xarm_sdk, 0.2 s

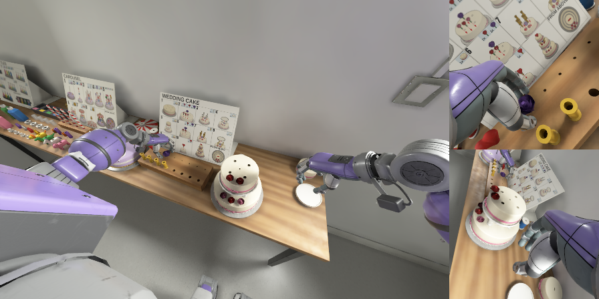R 386 -131 245, 0 1 -100, 50 86 1, 30, tips 15 24 125, 23 69 125, 6 70 125, -10 40 66. L 457 471 64, 0 0 -100, -93 37 0, 44, tips 15 -18 124, 24 -76 126, 7 -76 126, -10 -41 66. Base. Head 20 48. Camera 99 27 636, 63 23 -74, 34 -94 0
right.set_servo_cartesian([385.8, -130.6, 245.3, 179.7, -0.2, 149.7])
right.set_gripper_position(268)
right.move_thumb(15.3, 24.2, 124.5)
right.move_index(23.5, 69.4, 125.3)
right.move_middle(6.1, 69.6, 125.3)
right.move_ring(-9.9, 40.3, 66.4)
left.set_servo_cartesian([457.3, 470.9, 64.2, -179.9, -0.1, -111.5])
left.set_gripper_position(387)
left.move_thumb(15.0, -17.6, 124.4)
left.move_index(24.1, -76.5, 125.7)
left.move_middle(6.8, -76.2, 125.7)
left.move_ring(-9.8, -40.5, 65.6)
base.move(0.0, 0.0, 0.0)
head.move(20.1, 48.1)

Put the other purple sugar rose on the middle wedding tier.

right.set_servo_cartesian([385.6, -130.9, 245.2, 179.7, -0.2, 149.7])
right.set_gripper_position(267)
right.move_thumb(15.1, 24.1, 124.5)
right.move_index(23.4, 68.6, 125.3)
right.move_middle(6.1, 69.8, 125.4)
right.move_ring(-9.9, 39.9, 66.3)
left.set_servo_cartesian([457.3, 471.1, 64.3, -179.9, -0.1, -111.5])
left.set_gripper_position(288)
left.move_thumb(15.0, -22.5, 124.4)
left.move_index(24.1, -70.7, 125.7)
left.move_middle(6.8, -70.4, 125.7)
left.move_ring(-9.8, -40.5, 65.7)
base.move(-0.1, 0.1, 0.0)
